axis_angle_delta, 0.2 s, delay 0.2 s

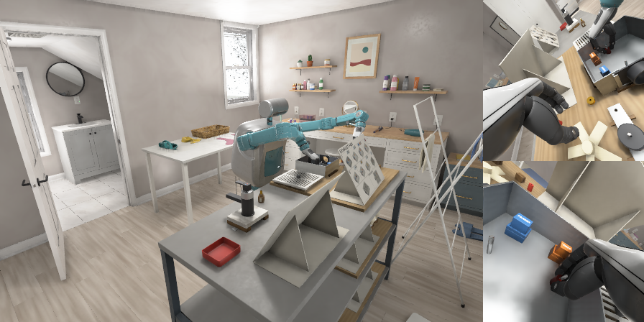R 446 36 46, 2 4 -100, 98 -20 1, 10, tips 16 31 125, 21 57 126, 5 55 126. L 606 294 156, 0 0 -100, -30 95 0, 39, tips 15 -20 124, 21 -73 125, 4 -74 125. Base. Camera 1250 -1461 665, -66 68 -32, 73 69 -4

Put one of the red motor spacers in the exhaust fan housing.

right position: 0.0 0.0 1.0; gripper: 1.6; thumb: 0.0 -0.3 0.0; index: 0.0 0.3 0.0; middle: 0.0 0.3 0.0
left position: 4.9 -2.4 -0.6; rotation: 0.00 0.00 1.00 29.6; gripper: 3.8; thumb: 0.0 0.0 0.0; index: 0.0 0.1 0.0; middle: 0.0 0.1 0.0
